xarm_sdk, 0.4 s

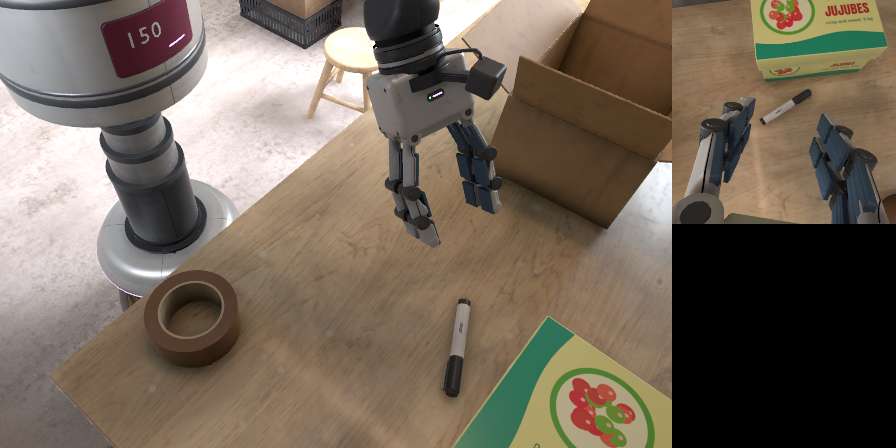R 680 -20 214, 53 -10 -84, -36 -93 -12, 67. Camera 794 -383 643, -36 49 -79, 78 63 4
arm.set_servo_cartesian([680.1, -20.3, 213.9, -172.1, -32.0, -25.2])
arm.set_gripper_position(471)

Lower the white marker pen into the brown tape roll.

arm.set_servo_cartesian([714.9, -5.9, 156.0, -179.0, -36.8, -36.5])
arm.set_gripper_position(343)
